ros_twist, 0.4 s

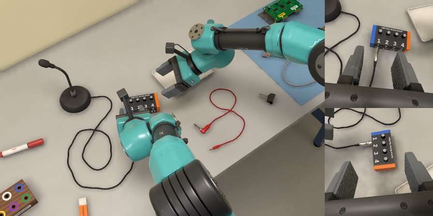R 811 -78 127, 41 71 -58, 87 -50 0, 76. L 791 67 124, 71 -40 -58, -50 -87 -1, 46. Camera 221 415 1186, 42 -34 -84, -66 -75 -3

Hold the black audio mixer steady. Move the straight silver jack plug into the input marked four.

right_twist: {linear: {x: 0.003, y: 0.011, z: -0.003}, angular: {x: 0.00, y: 0.00, z: 0.00}}
right_gripper: {position: 0.076}
left_twist: {linear: {x: 0.005, y: -0.006, z: -0.007}, angular: {x: -0.02, y: 0.00, z: 0.03}}
left_gripper: {position: 0.046}
